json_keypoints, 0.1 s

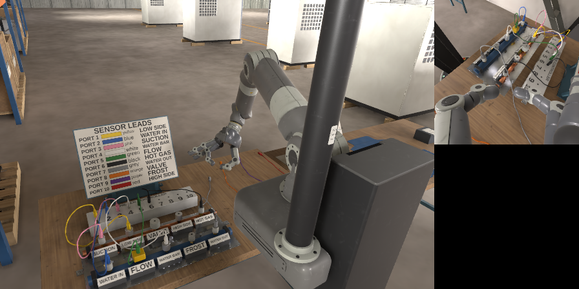R 595 -53 218, -32 64 -70, 87 50 6, 26, tips 0 -26 157, 30 124 157, 0 23 160, -30 124 157. Base. Camera -367 541 898, 76 -47 -45, -51 -86 3
{"arm": {"points": [632.8, -129.3, 302.9, 575.1, -64.3, 217.1, 614.5, -41.7, 219.8], "thumb": [0.0, -25.8, 157.4], "index": [30.3, 124.2, 157.2], "middle": [0.0, 23.1, 159.6], "ring": [-30.3, 124.4, 157.0]}, "base": [0.0, 0.0, 0.000]}

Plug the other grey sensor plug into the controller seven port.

{"arm": {"points": [664.8, -130.0, 310.0, 607.1, -79.6, 214.8, 643.8, -52.2, 218.2], "thumb": [0.0, -25.7, 157.5], "index": [30.3, 123.4, 158.0], "middle": [0.0, 23.0, 159.5], "ring": [-30.3, 124.5, 156.9]}}
